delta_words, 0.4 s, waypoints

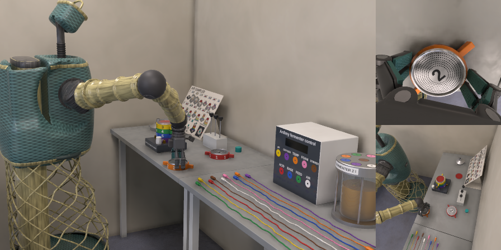R -36 766 2369, 0 100 0, 16 0 -99, 112. Base. Camera 780, 0 23 97, 100 -2 0

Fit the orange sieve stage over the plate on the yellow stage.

R right 0 close 14 B500500500
